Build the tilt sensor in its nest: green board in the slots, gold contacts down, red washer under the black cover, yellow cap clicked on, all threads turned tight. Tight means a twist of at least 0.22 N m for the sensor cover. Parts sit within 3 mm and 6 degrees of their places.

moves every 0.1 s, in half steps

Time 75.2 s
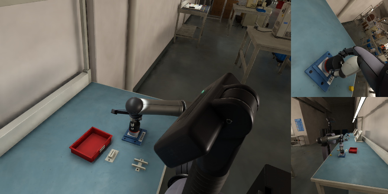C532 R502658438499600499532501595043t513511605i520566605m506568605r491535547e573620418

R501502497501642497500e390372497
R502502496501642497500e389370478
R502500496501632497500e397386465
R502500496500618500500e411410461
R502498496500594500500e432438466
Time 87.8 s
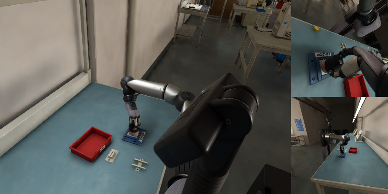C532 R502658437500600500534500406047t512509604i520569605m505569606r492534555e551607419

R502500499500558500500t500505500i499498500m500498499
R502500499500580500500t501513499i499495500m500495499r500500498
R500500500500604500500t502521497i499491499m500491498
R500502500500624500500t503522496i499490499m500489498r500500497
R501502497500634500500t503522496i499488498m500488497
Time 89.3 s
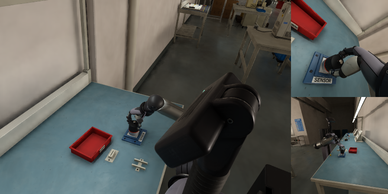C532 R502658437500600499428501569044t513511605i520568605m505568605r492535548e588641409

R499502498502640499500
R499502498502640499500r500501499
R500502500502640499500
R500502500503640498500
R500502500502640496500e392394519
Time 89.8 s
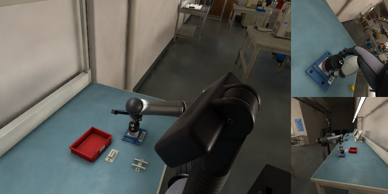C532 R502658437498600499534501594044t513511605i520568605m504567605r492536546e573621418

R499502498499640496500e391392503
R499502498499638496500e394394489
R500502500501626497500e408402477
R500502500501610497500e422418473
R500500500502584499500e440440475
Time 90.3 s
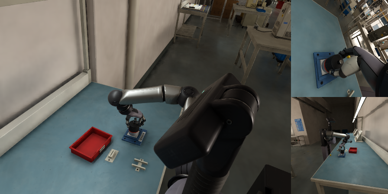C532 R502658437499600500596501529044t513511605i520568605m504567605r492536546e552600416

R500500500501560497500
R502500499501534497500e475480488
R501500497500516500500
hold
hold
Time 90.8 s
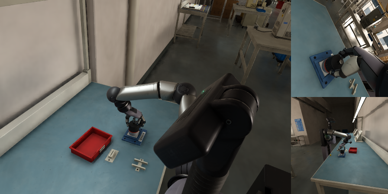C532 R502658438499600500600501508044t511511605i520568605m505568605r492536546e547595413

hold
R501502497499510498500e489492495
R501502497499522498500e480486492
R501502497499536498500e471478486
R501500497499544498500e467478483
R501500497499544498500t506523496e470480484
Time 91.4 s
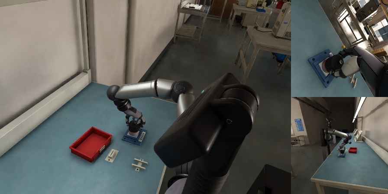C532 R502658438500600500600500494044t511511604i521567605m505568605r492536546e543591411

R501500497500538500500e469480482
R501500497500524500500
Rt509523495
hold
Rt511523495i497489498
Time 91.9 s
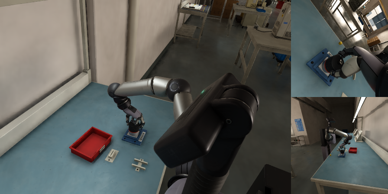C532 R502658438500600500597500474044t508511604i521567605m505568605r492536546e539589409

hold
Rt509518497i497492499m500491498
R501498497t503506500i499497500m500497500e494494494
R501496497t500499500i500501500m500501500e490490492
R501494497t500498500i501502500m499502500e489488491
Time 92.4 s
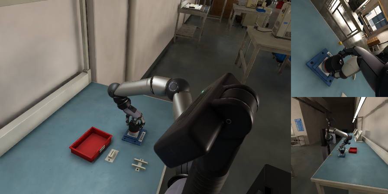C532 R502658438500600500597500474046t508510604i521567605m506568606r492536546e538588408

R499490498t500498500i501504500m500504500e491488489
R499476498t500497500i500504500m500504500e489480483
R501460497t502492500i499508500m500507500r500499504e489472476
R507448496500498500500t503493500r500499505e493464468
R516444494500492500500t504506500i498495500m500495499r500498508e503458465
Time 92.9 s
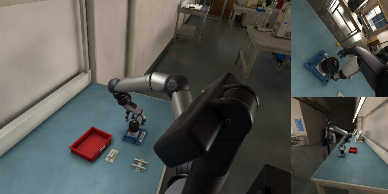C532 R502652437500600500597500474062t510502604i521576605m505576606r492535550e536583404

R544454490500478500500t503513500i499488500m500488499r500499506e526446456
R571466484502462499500t502513500i499488500m500488500e548436446
R589480479502454499500t501504500i500499500m500498500e559434437
R589488479500454500500t501510499i500496499m500496499r500500499e554440433
R573494483500462500500t500499500i500499500m500499500r500500501e538454438
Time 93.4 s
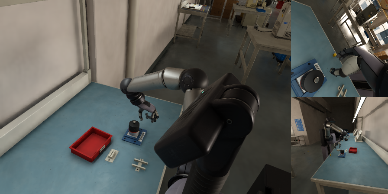C532 R516646435500600500600500499038t513515604i520566605m505565605r492534555e545570392

R559500487499470498500t500506499i500494499m500495499r500500499e521464445
R556510487501470497500t500498501i500499501m500499501r500500501e488462428
R565522486499466498500t500506500i500497500m500498500r500500499e465460415
R575544483502462499500t500498501i500501501m500501501r500500501e459468417
R582560482500458500500t500498500i500501500e458480437
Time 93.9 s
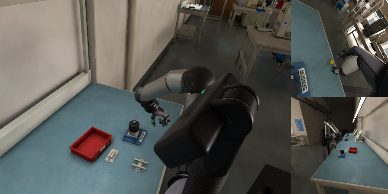C532 R532651432500600500596500528030t513519605i520562606m505562605r492534555e544561376

R574566485500462500500e459494460
R556560487500470500500e457500476
R537544490500480500500e462504487
R523528492502486499500e469506494
R511514495e481502496
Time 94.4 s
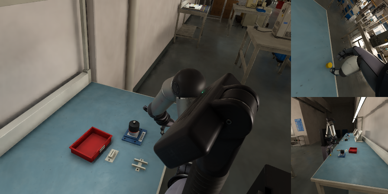C532 R542662430500600500589500545034t513516604i520563605m505563605r492534556e535561371

R505506497e490502499
Re497500499
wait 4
R497500499
hold
hold
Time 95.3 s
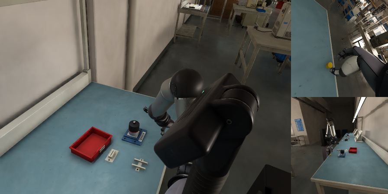C532 R543663429500600500589500546034t513516604i520563605m505563605r492534556e534561371

hold
hold
hold
R500498500
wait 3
R501514497e476508504
R501528497e458516509
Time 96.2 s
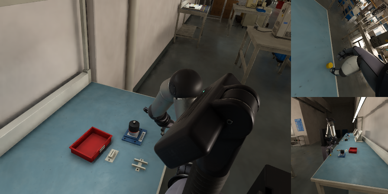C532 R543664430500600500589500546034t513516604i520563605m505563606r492534556e533562371

R501536497e452520515
R499536498e462520518
R499530498e472516516
R499524498e480514513
Re488508508
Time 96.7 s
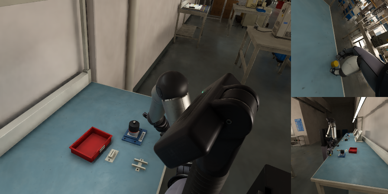C532 R543671430500600500589500546034t513516604i520563605m505563605r492534556e525566374

hold
R501500497
Rt500504500i500495500m500495500
Rt500505500
Rt500505500i500494500m500494500
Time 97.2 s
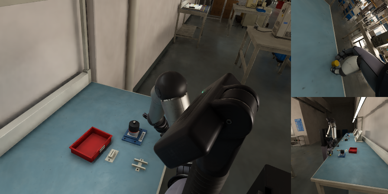C532 R543671429500600500589500546028t513519604i520559606m505559606r492534556e524566375

Rt500504500i500494500m500494500
Rt500504500i500494500m500494500
Rt500504500i500494500m500494500
Rt500504500i500494500m500494500
Rt500504500i500494500m500494500
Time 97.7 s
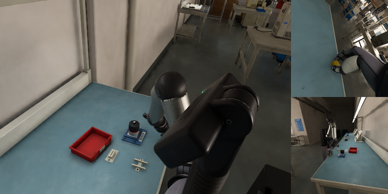C532 R543671429500600500589500546015t513524605i520551606m505551606r492534556e524566375

Rt500502499i500498499m500498499
Rt500508498i499497499m500497498r500500499
Rt501513496i499496498m500496497r500500497
Rt501514496i499494498m500495497
Rt501514496i499493497m499493497
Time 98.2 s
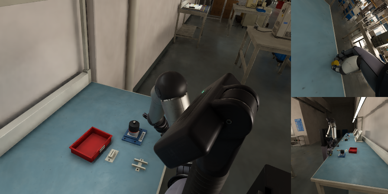C532 R543671429500600500589500546012t513525604i520550606m506550605r492534553e524566375

Rr500500498
Rr500500498
Rr500500498
hold
Rr500500498
R499496498
R499488498
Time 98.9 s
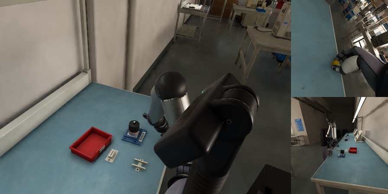C532 R543671429500600500589500546011t513526604i520549605m505549605r492534550e524566375

R499476498r500501498
R496466501500498500500
R489458502500492500500
R476446504500484500500e521480460
R462434504500472500500r500501499e513480441
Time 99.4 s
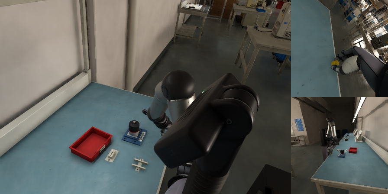C532 R541664430500600500587500550011t513526604i520549605m505549605r492535548e529563370

R443418509500460500500e509480427
R430410510500452500500e508484422
R427422513500448500500e510488438
R430442510500450500500e515492461
R443468509500460500500
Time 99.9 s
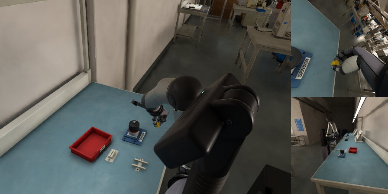C532 R528648432500600500565500576011t513526604i520549605m505549605r492536547e531560356

R452484508500468500500
R452494508500468500500
R443498509501460502500
R431502512501450502500
R422504513499444503500
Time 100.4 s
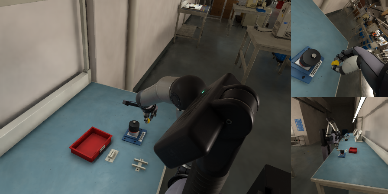C532 R517646434500600500544500590011t513526604i520549605m505549605r492536547e533559357

R424506512500446500500
R435506510500454500500
R454504507500466500500
R469502504501478502500
R484500501
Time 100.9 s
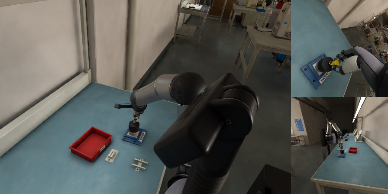C532 R503648437500600500510500600011t513526604i520549605m505549605r492536547e534560362

hold
R498498497500498500500
hold
hold
hold
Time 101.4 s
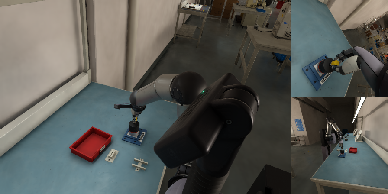C532 R502648437500600500508500600011t513526604i520549605m505549605r492536547e534560362

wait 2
R498504501499500498500t500513496m501494498
R498508504
R497512502497500499500
R498512501
R499512498
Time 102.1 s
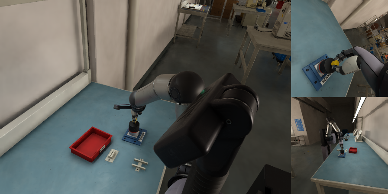C532 R502650438500600499508501600012t513526604i520549605m506550606r492536547e533560364

R499510498
R499506498
hold
hold
hold
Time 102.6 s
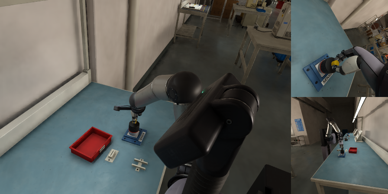C532 R502651438500600499508501600012t512526604i520549605m506550606r492536547e531561364

R499500498t502519494i498491497m499491496e502500503
R499504498t502520493i498490497e501500504
R499506498
R499508498m499490495
R499508498
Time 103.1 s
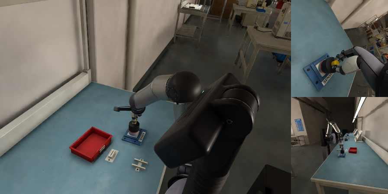C532 R502652438500600499508501600011t513526604i521549605m506550606r492536547e531561365

R499510498
R499512498
R499516498
R499518498
R499520498
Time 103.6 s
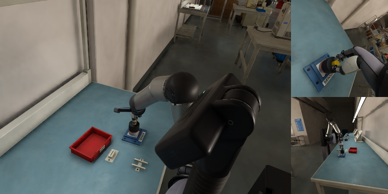C532 R502653438500600499508501600011t512526604i521548605m506549605r492536547e529561365

hold
hold
Rt504520493m499491497
hold
hold
R499506498t504518494i498493497m500492497
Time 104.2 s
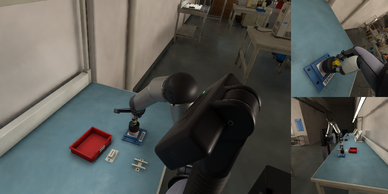C532 R502654438500600500508500600010t512526604i521548605m505549605r492536547e529562365

R499498498t504514496i498495498m500494498
R499492498t504512496m500495498
R499488498
R499488498
hold
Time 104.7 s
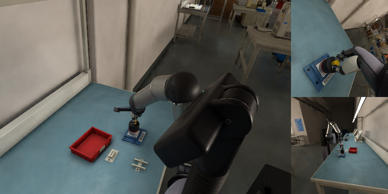C532 R502652438500600499508501600011t513526604i520549605m505550605r492536547e531561364

hold
hold
hold
R499504498
R499510498t501509498i499495499m500496499
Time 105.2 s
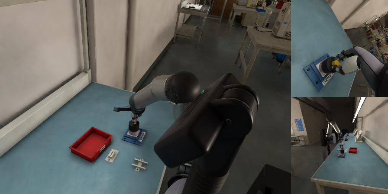C532 R502652438500600499508501600011t513526604i520549605m505550605r492536547e531561364

Rt500503500i500498500m500499500
Rt500499500i500501500m500501500
R501502497t500498500i500503500m500502500
Rt500497500i500504500m500504500
Rt501496500i500505500m500505500
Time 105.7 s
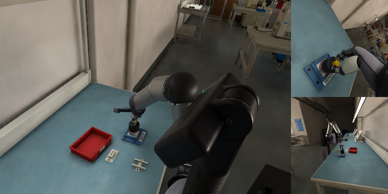C532 R502654438500600499508501600017t513523605i520552606m506552605r492536547e529561365

Rt500493500i500509500m500509500r500499504
Rt500496500
Rr500500505
Rr500499505
hold
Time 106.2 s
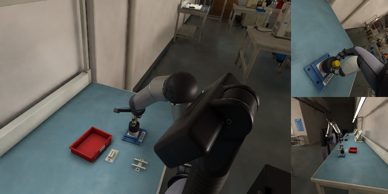C532 R502654438500600499508501600031t513518605i520560606m506561605r492535552e529561365

Rr500499503
R499496498t500497500i500503500m500503500
R499480498t500489500i500512500m500511500
R496460498t500486500i500514500m500514500
R491436497
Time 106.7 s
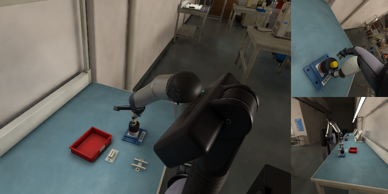C532 R502650438500600499508501600053t513507605i520572606m506572606r492534555e532560364

R482420495e527488472
R474418493e503494457
R470424491e483498453
R473442492e484500465
R482460495e488500479
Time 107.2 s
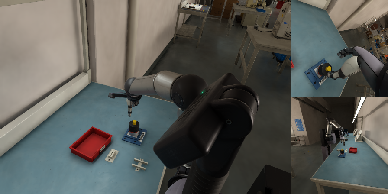C532 R496634437500600499508501600059t513503605i520575606m506575605r492534555e533559357

R491480497
R496490498
hold
hold
hold
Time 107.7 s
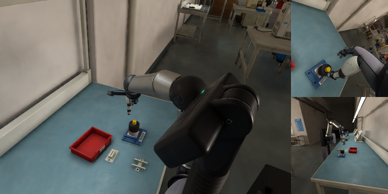C532 R496633436500600499508501600059t513503605i520575606m506575605r492534555e533559355

hold
hold
hold
hold
hold
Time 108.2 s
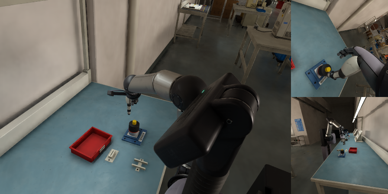C532 R496633437500600499508501600059t513503605i520575606m506575605r492534555e533559355

done
